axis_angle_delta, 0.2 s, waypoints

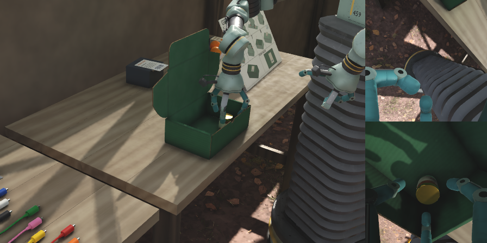R 572 -70 842, 1 0 -100, -71 -71 -1, 78, tips 0 -47 147, 41 23 147, -40 24 146. L 385 161 952, 7 -40 -91, 16 -90 41, 84, tips 0 112 126, 16 -9 108, -16 -10 108. Base. Camera 1333 1066 1539, -41 -78 -48, -89 44 5

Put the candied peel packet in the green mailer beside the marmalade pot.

right position: -1.3 -0.5 5.0; rotation: 0.10 0.10 -0.99 0.4; gripper: 7.8; thumb: 0.0 0.0 0.0; index: 0.0 0.0 0.0; middle: 0.0 0.0 0.0
left position: 0.0 -0.1 0.0; rotation: 0.99 -0.10 0.05 0.1; gripper: 8.4; thumb: 0.0 0.1 0.1; index: 0.0 0.0 0.1; middle: 0.0 0.0 0.0
base: 0.0 -0.1 0.1
